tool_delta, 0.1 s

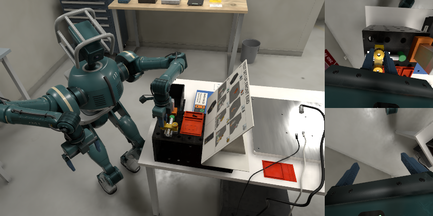R -340 755 533, 0 100 0, 68 0 73, 110. L -29 765 729, 0 100 0, 38 0 92, 25. Base. Camera 1022, -3 68 73, 100 4 0

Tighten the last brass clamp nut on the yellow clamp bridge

R500500500 L502500501500501556475 B500500500
